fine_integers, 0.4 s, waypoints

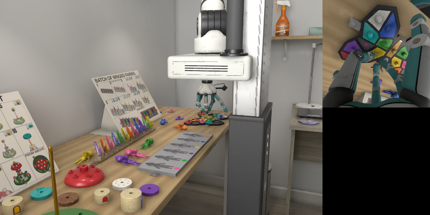R 198 -394 49, 1 -1 -100, 43 90 0, 20, tips 0 -18 146, 104 -33 136, 10 14 146, -10 14 146, -105 -34 136. Base. Camera -257 1154 407, 42 -88 -21, -91 -42 -2
19769,-39410,4860,6905,30583,-81,1950,0,-1810,14629,10368,-3345,13637,1017,1415,14632,-1045,1432,14628,-10523,-3417,13600,0,0,0

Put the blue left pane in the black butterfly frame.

33748,-40130,5301,10958,29439,-5,2113,0,-1777,14601,11354,-3654,12823,1129,1526,14638,-1036,1445,14611,-11184,-3602,12981,0,1,0
